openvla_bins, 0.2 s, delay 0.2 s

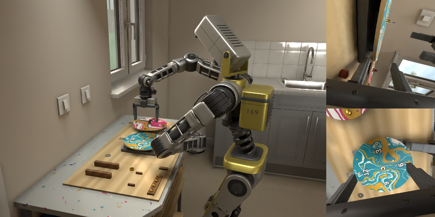R -92 56 1443, 0 95 30, 97 8 -24, 110. L 14 150 1469, -84 -8 54, -6 -97 -25, 47. Base. Camera 651, 1 -95 -30

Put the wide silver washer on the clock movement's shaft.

128 128 128 128 128 128 255 132 128 128 128 128 128 108 128 128 128
